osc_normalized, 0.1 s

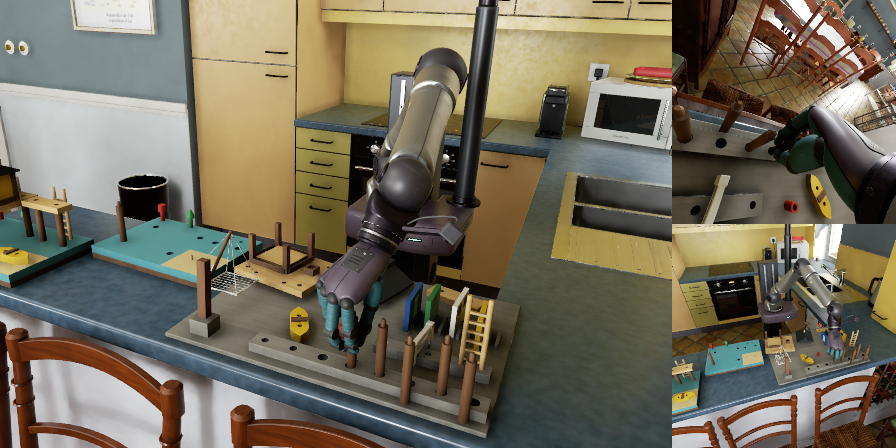R 707 159 64, 0 0 -100, 94 -33 0, 5, tips 16 35 124, 23 54 125, 6 56 126, -9 40 61, -21 40 55. Base. Camera 1315 393 496, -85 -37 -36, -41 91 3

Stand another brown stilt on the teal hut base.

[0.000, 0.000, 0.039, 0.000, 0.000, 0.000, 1.00, 0.000, 0.000, 0.000, 0.000, 0.000, 0.000, 0.000, 0.000, 0.000, 0.000, 0.000, 0.000, -0.005, 0.001, -0.009, 0.000, 0.000, 0.000]
